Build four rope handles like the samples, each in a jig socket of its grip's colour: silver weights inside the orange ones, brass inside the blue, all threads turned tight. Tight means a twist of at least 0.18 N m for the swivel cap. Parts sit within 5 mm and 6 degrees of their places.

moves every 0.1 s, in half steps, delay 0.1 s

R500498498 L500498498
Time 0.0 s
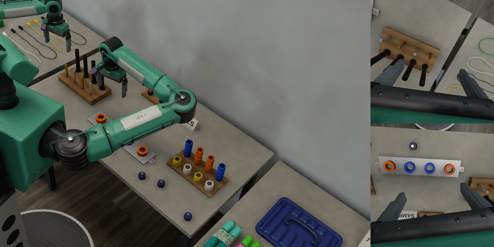C545 R458809596500600500412500547110e528765534 L389811665500600500411500546110e301768639

B500497494
B500491480
B499483461
B499477447
B499474442
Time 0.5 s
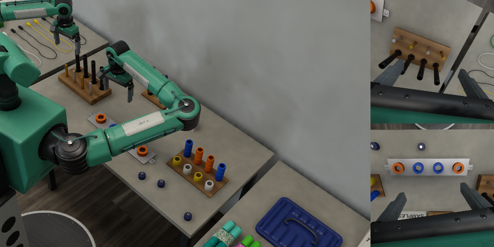C545 R472809585500600500417500555110e536765516 L410811661500600499416500554110e320768643

B499476445
R494498499 B499481456
B499489473
hold
hold
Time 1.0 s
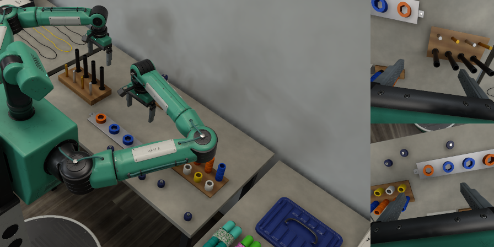C545 R490809566500600500425499566110e543765491 L438811650499600500424499565110e346768645

hold
hold
hold
hold
hold
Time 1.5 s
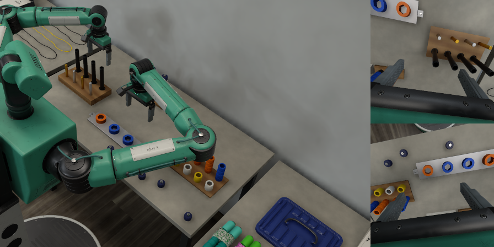C545 R490809567500600500425500566110e543765491 L438811651499600500424500565110e346768645

hold
R514504495500500500460 L502508507500500500460
R531512489500500500460 L508520516500500500460
R561522480500500500460 L512538526500500500460
R582528475500500500470 L513550530500500498460
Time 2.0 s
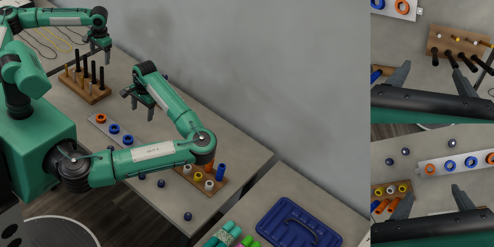C545 R496811566500600500424500565060e545767486 L439815654500600499424500565068e347770645

R598532471 L509550523502502499465
R600534471 L504536509
R600534469e508518436 L501518502
R600532469 Le508498500
R602532470 L499498498
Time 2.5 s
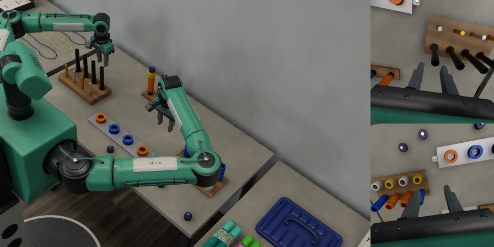C545 R522820559499600500424500565046e548773468 L441824658500600500424500566033e348773645

R600534471
R600536471
R599536473
R599536473
R598538471
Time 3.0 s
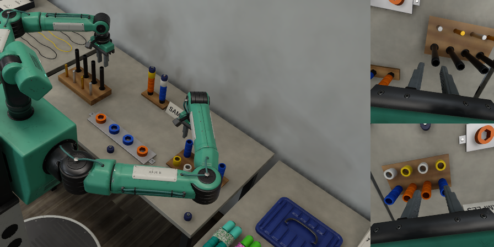C545 R549830552499600500424499565046e548779458 L441824657500600500424500565033e348773645

R593540473
R587542474
R564534481
R540524487e501502504
R518510494
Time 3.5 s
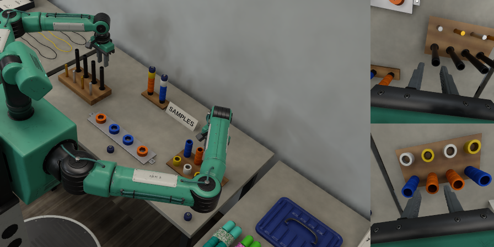C545 R568840546499600500424500565046e548782454 L441824657500600500424500566033e348772645

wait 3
L498498500
hold
R496496499
R496494499 L496496499
hold
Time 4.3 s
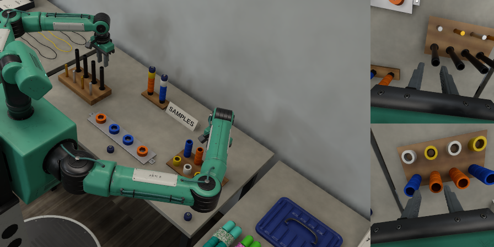C545 R569840546500600500424500565046e548781454 L441824657500600500424500566033e348772645

hold
hold
L496508499
L493518502
L491524504498500501500
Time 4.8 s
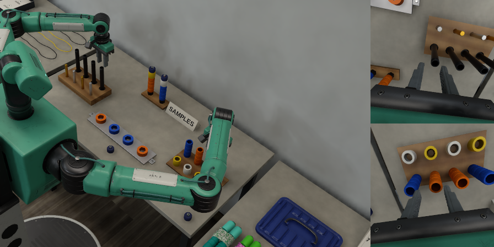C545 R569839546500600500424500565046e548781454 L440825658500600500424500565033e347773645

L491526502
L494538501
L496546499
L498538500
L498528500
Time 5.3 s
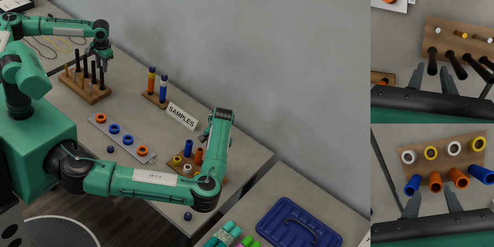C545 R569839546500600500424500565046e548781454 L439835658499600499424500566033e347778646

L499514498
L499508498
hold
hold
L498498500500500500481
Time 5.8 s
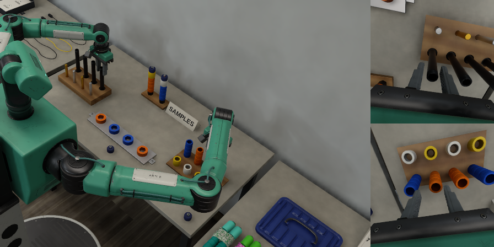C545 R569839546500600500424500565046e548781454 L439837658499600499424500566033e347779646

hold
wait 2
L499498498500500498493
L499498498500500498504
hold
L498498500
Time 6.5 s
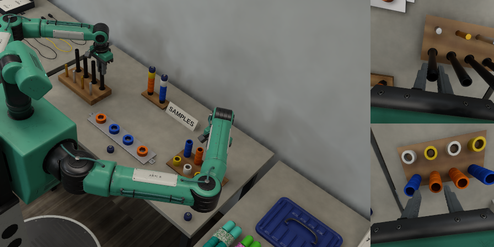C545 R569839546500600500424500565046e548781454 L439837658500600499424501566019e347779646

L498496500
L498480500
L498462500
R497498497 L499444498
L502436492
L515442471e523470499
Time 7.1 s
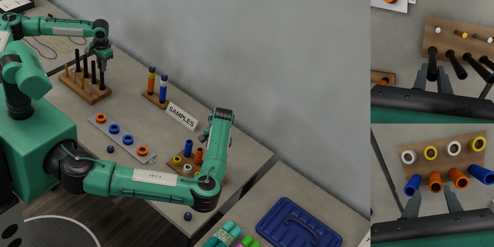C545 R569839546500600500424500565046e548781454 L439829658500600499424501565019e347775646

L530456446
L544470420
L554482406
L558490399
L558494397e576490494
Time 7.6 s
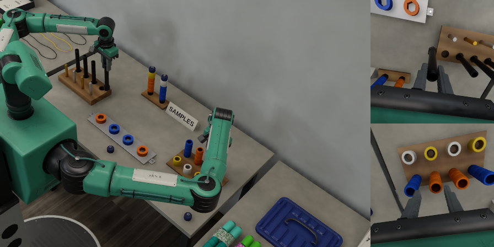C545 R569839546500600500424500565046e548781454 L450821641500600500424500566019e359771645

L558496399e579490490
L558498397e581492487
L558502399e584498484
L557502401e585498480
L555502400e589498474
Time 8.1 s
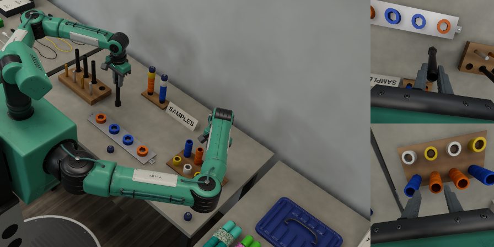C545 R569839546500600500424500565046e548781454 L466821615500600500424500565019e379769642

L556504398e588498470
L556506398
L558506399
L557506401
L556508398
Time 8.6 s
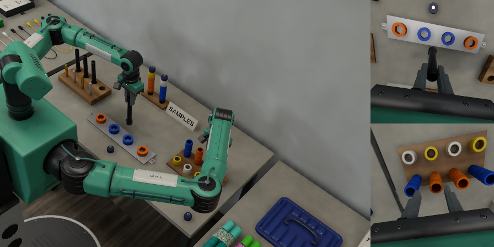C545 R569840546500600500424500565046e548781454 L481822589500600500424500565019e402769632

L555510402e586500443
L552510408
L540508428
L524506452
L509502480
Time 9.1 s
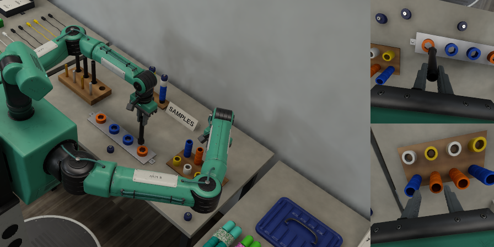C545 R569840546500600500424500565046e548782454 L495825566500600500424500565019e420769620

L501498494
hold
hold
R497506503 L495510503
R494516507 L495524505500500502500
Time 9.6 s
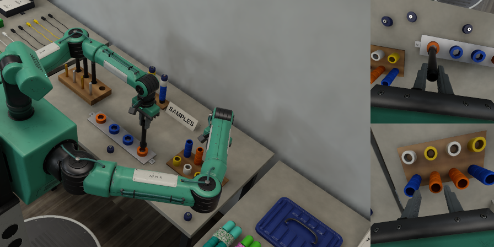C545 R569840546500600500424500565046e548782454 L496825565500600500424500565019e420770619

R491520510 L495528505
R492522508 L496522501
R495530505 L496520499
R496538501 L497520497
R498534500 L498520500
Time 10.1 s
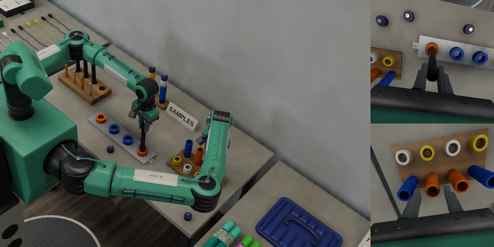C545 R568847548500600500424500565046e548785456 L495832565499600499424500565019e420774620

R498524500 L498520500
R498512500 L496514499
R496504499 L496506499
hold
hold
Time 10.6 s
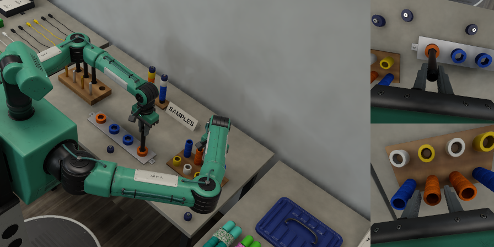C545 R568852548500600500424500565046e548786456 L495836565499600499424500565019e420776620

R498498500500500498480 L498498501500500500514
hold
hold
hold
hold
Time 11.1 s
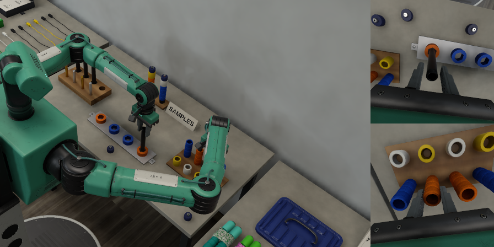C545 R568852548501600500424500565032e548786456 L495836565499600499424500565033e420776620

R498496501500500500494
L496494499
L496482499
R496496499 L496466499e500480498
R496486499 L498438500e499464498
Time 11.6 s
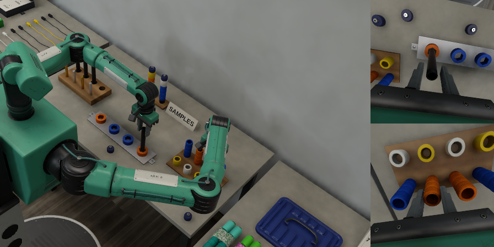C545 R568852548501600500424500565031e548786456 L495834565499600499424500565033e420774620

R497472497 L496418501e497456497
R498448500 L487420511e486458505
R496428501 L475436525e475472517
R484414504500498500500 L455462549e454490536
R474410506500496500500 L440482570e432496551
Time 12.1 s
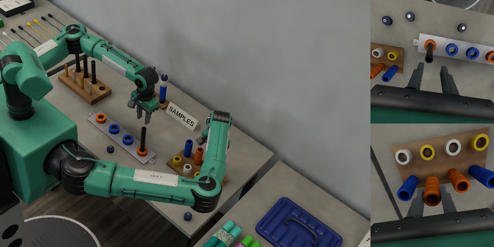C545 R568840548501600501424500565031e548781456 L492817569499600499424500566033e414765623

R458414510500494500500 L429502581
R445422513500492500500 L429512581
R434432517500490500500 L429522579500500500500
R430440518500490500500 L431524580
R423450518500490500500 L431528580e414518539
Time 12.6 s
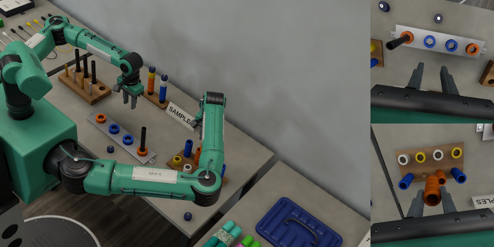C545 R555821551501600501420500560031e548775458 L475819589500600499424500565033e392768637

R419454519500488500500 L429528579
R413460520500488502500 L429528579
R412464522500488502500e499482537 L429530577
R412468522500488500500e498480543 L431532578
R412472522500490500500e497482547 L431532580
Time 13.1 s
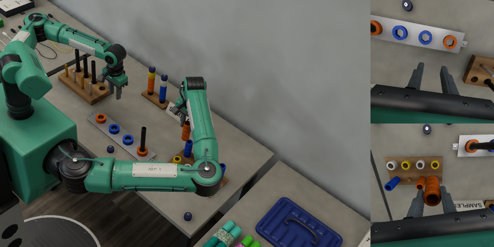C545 R534810556500600501414500551031e548770465 L457827610500600499424500566033e368774644

R410476521500490500500e496484549 L431530580
R408480523500488500500e495486552 L431530578502500500500
R408484523500488500500e492484556 L431530578
R410488521500488502500 L431528578
R415494520500490502500 L434526576e429510495
